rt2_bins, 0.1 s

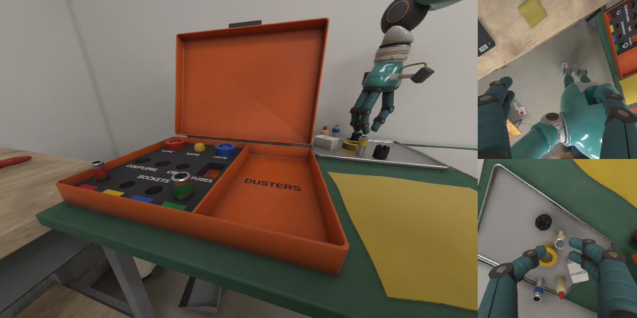R 251 -610 986, -1 -1 -100, 41 91 -1, 33, tips 0 -25 146, 12 25 147, -12 25 147. L 290 234 1352, 0 0 -100, 0 -100 0, 126, tips 0 75 145, 12 -74 147, -12 -74 147. Base. Head -43 23. Camera 176 -63 1071, 67 -63 -39, -68 -73 0

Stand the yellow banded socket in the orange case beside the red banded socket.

0 128 128 125 128 128 128 188 128 128 128 128 128 128 128 128 128 128 128 128 128 128 128 0 128 128 128 128 128 128 128 128 128 128 128 128 128 128
